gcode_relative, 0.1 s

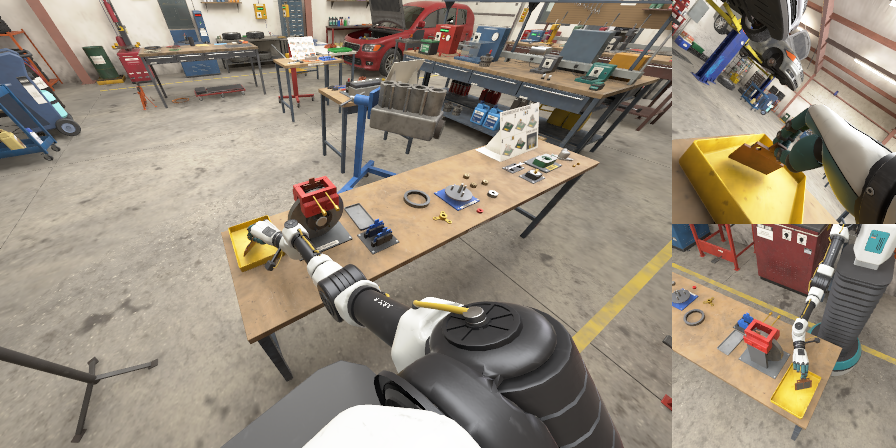R 720 -127 93, 66 25 -71, 63 34 70, 0, tips 15 38 124, 24 52 125, 8 54 126, -10 43 56, -22 42 51. Base. Head -35 44. Camera 65 -51 748, 57 -41 -71, -58 -81 1

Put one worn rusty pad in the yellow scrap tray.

G91 G1 X-3.7 Y-2.0 Z-4.9
